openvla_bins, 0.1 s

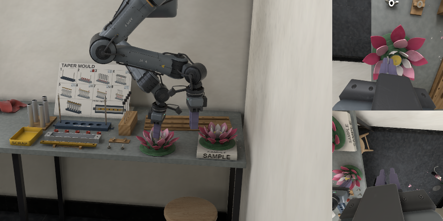R 107 56 1702, -1 94 35, 12 35 -93, 15. L -44 112 2002, -10 91 40, 20 -37 91, 4. Base. Camera 898, 1 -93 -36

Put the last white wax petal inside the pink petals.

128 128 128 128 128 128 41 128 128 128 128 128 127 0 128 128 128
